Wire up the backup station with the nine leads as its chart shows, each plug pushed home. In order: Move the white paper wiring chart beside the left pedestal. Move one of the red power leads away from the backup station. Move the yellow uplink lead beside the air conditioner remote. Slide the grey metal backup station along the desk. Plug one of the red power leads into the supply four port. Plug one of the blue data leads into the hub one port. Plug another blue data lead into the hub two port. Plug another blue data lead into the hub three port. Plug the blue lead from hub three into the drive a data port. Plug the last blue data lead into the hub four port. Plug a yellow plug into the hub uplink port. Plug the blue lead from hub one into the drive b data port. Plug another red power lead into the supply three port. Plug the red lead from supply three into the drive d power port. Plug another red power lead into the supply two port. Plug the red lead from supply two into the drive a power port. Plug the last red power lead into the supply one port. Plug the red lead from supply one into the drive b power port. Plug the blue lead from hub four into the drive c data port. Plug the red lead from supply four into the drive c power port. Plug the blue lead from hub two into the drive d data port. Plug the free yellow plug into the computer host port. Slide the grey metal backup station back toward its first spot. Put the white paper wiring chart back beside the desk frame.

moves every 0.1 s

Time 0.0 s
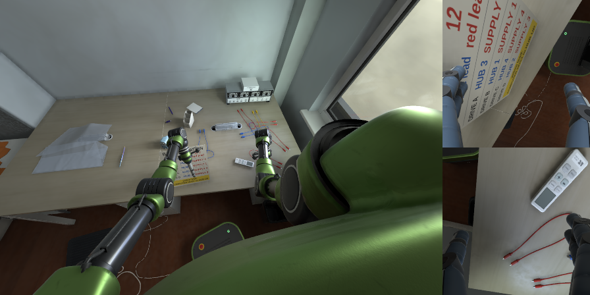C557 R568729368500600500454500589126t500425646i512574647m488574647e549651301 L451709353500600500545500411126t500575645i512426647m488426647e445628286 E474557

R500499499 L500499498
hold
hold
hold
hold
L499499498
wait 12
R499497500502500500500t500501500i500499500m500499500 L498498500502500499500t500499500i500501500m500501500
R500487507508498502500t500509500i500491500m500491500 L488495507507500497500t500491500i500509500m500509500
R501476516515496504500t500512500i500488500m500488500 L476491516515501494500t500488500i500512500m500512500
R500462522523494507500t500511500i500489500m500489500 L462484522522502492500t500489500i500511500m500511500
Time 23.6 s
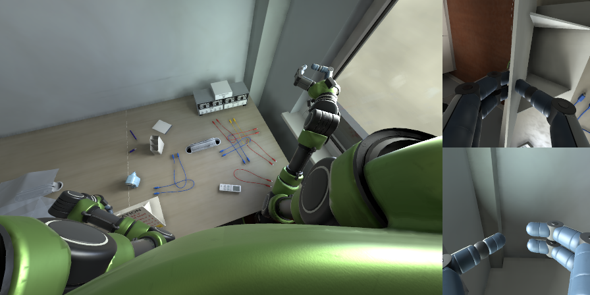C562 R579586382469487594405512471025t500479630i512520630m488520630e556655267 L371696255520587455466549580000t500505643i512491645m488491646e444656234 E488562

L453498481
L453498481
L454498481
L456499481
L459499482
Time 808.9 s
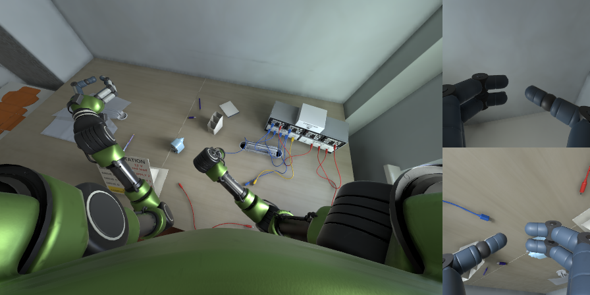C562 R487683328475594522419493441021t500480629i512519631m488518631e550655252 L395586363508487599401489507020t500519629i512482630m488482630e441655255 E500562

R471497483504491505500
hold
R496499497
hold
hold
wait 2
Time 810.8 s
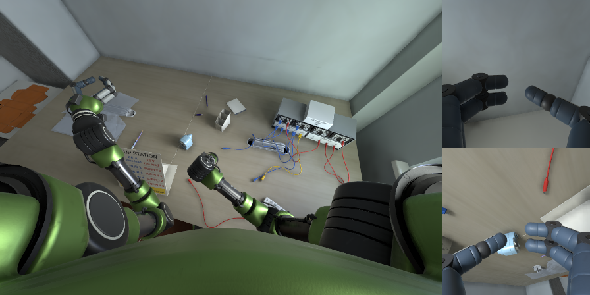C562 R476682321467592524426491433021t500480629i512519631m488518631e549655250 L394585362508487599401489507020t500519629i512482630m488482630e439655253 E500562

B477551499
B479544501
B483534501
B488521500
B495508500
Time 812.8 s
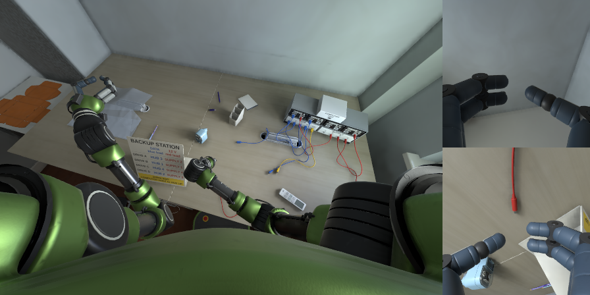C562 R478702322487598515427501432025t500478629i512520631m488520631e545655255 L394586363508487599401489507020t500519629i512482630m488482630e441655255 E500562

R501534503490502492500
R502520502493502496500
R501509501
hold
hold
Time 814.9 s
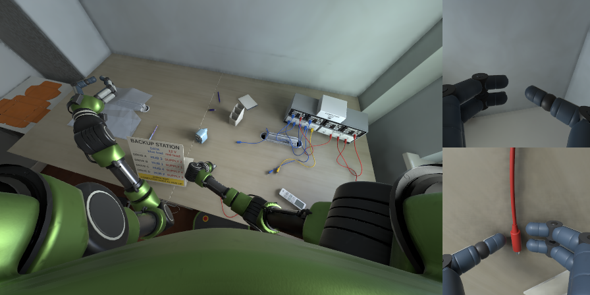C562 R478726322495600506425500434021t500480629i512518631m488518631e538653260 L394586363508487599401489507020t500519629i512482630m488482630e441655255 E500562

Rt500504501i500495500m500495500
Rt500505500i500495500m500495500
Rt500505500i500495500m500495500
Rt500505500i500495500m500495500
R501501499t500504501i500495500m500495500
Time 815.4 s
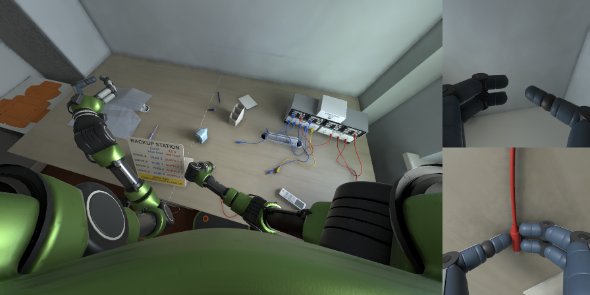C562 R478726322495600506425500433008t500487629i512512631m488512631e538653260 L394586363508487599401489507020t500519629i512482630m488482630e441655255 E500562

Rt500499501i500499500m500499500
Rt500504497i500496498m500496497
Rt500510493i500492495m500492494
Rt500514490i500489493m500489493
hold
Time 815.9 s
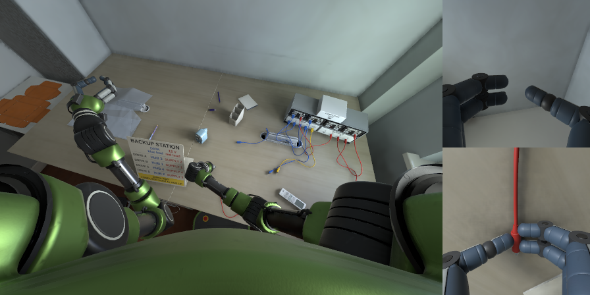C562 R478727322495600506425500433004t500489627i512510630m488510630e538653260 L394586363508487599401489507020t500519629i512482630m488482630e441655255 E500562

Rt500511494i500491495m500490495
Rt500507496i500493496m500493496
hold
R501500499t500508496i500493497
hold
hold
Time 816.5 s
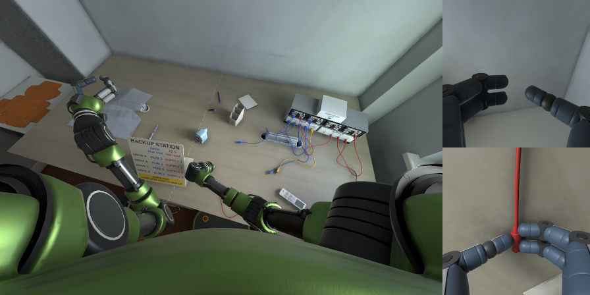C562 R478727322495600506425500434004t500489627i512510630m488510630e538653260 L395586363508487599401489507020t500519629i512482630m488482630e441655255 E500562

R501495499t500510494i500491495m500491495
R501488499t500512493i500490495m500490495
R501476499501500500500t500511494
R501466499501499500500t500508496i500492496m500492496
R505454498503497499500
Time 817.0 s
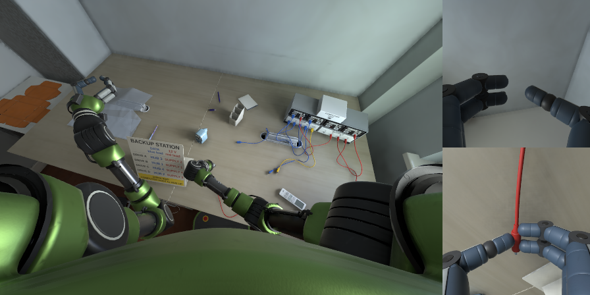C562 R478718322495600507426501433004t500489627i512511630m488510630e539653259 L395586363508487599401489507020t500519629i512482630m488482630e441655254 E500562

R509446497506494498500t500510494i500491495m500491495
R516442496510490496500t500511493i500490494m500490494
R521442495513488495500t500512492i500488494m500489494
R525443494515487493500
R527443494515487491500
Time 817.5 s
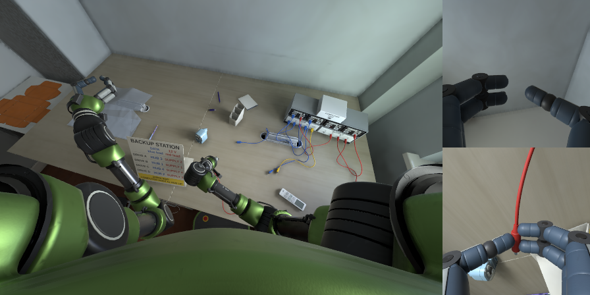C562 R486692321499597524438518423003t500490627i512510630m488510630e548655252 L395586363508487599401489507020t500519629i512482630m488482630e441655255 E500562

R531444494515489490500t500512492
R534446493515490488500
R541449492514492486500
R547453491513494485500
R553456491511497483500
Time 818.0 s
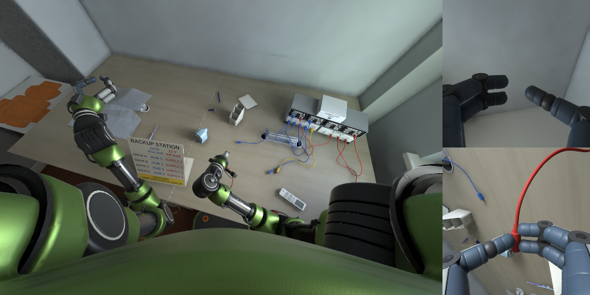C562 R504668318512589544455545423003t500490627i512510631m488510630e561655245 L394586363508487599401489507020t500519629i512482630m488482630e441655255 E500562

R556459490510499481500
R558461491509501479500
R560462491509503478500t500511493i500489494
R561462491508506478500t500509495i500491495m500491495
R561461490507509477500t500507497i500493496m500493496
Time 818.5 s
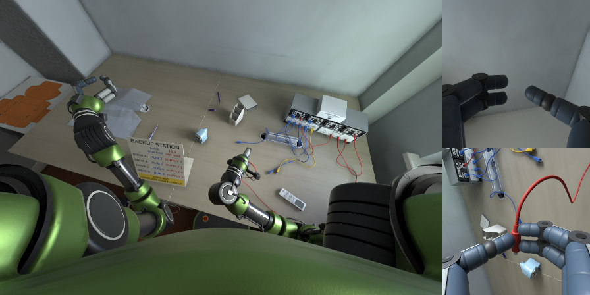C562 R531650315540574554470566432003t500490627i512510631m488510630e574654239 L394586363508487599401489507020t500519629i512482630m488482630e440655255 E500562

R562461490505513477500t500504498i500495497m500495497
R562462491504517477500t500502500i500497498m500497499
R562463491503522478500
R561463492503527480500t500503499i500496498
R560463493503532483500t500505498m500496498
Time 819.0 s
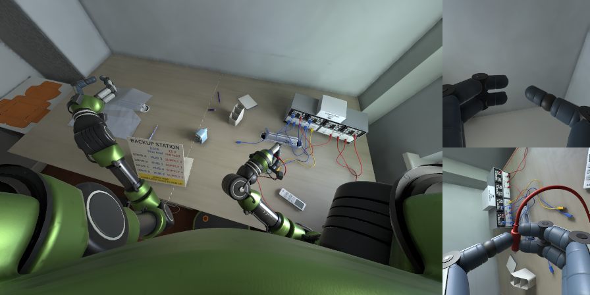C562 R560633312576553539474579444005t500488629i512511631m488510631e577652233 L394585363508487599401489507020t500519629i512482630m488482630e440655255 E500562

R558463494502537485500t500505497i500495497
R557463494502541487500t500506497i500494497m500495497
R556464495501544488500
R556465496499546489500
R555465496497546490500t500507496i500493496m500494496
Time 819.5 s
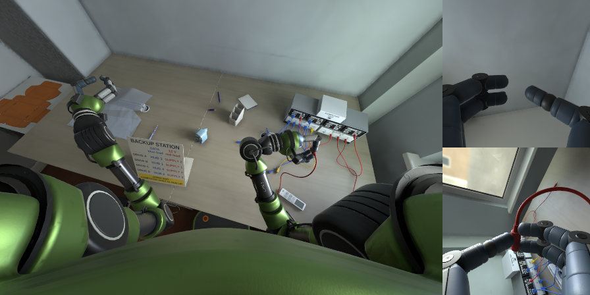C562 R586617308591537482459585467004t500489628i512511631m488510631e559655243 L394586363508487599401489507020t500519629i512482630m488482630e441655255 E500562

R554465496495546491500
R553464496495544492500
R549459496499540494500t500508495i500492496m500492496
R544452496505535497500
R538443496516528499500
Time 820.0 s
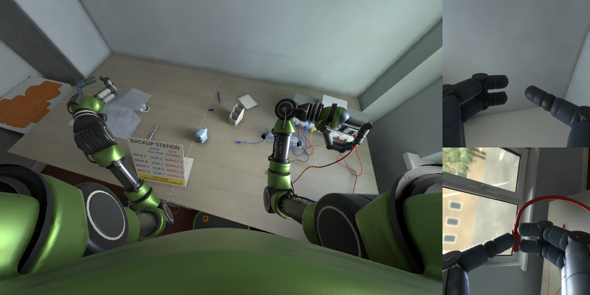C562 R605601306568529433453588491004t500489628i512510631m488509631e557652273 L394586363508487599401489507020t500519629i512482630m488482630e440655254 E500562

R532436496525522499500t500509495i500491495m500491495
R527431494531515497500
R523430493532511496500t500510494i500490494
R520430492530507495500
R516431493526505494500t500511494i500489494m500490494
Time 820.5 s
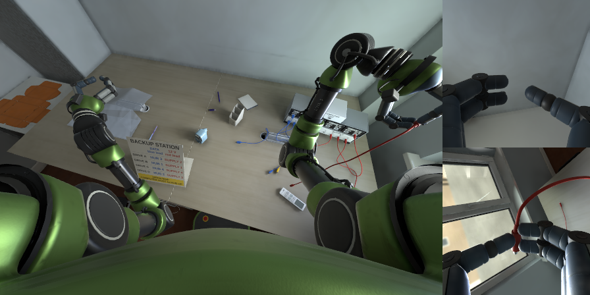C562 R617568304551561439460580545003t500490627i512510631m488509631e572630309 L394585363508487599401489507020t500519629i512482630m488482630e440655254 E500562

R512432494522502493500
R507435496518501492500t500511493i500488493m500489493
R503440497513500492500
R500446497510501492500t500512492i500487492m500488492
R499454497507501493500
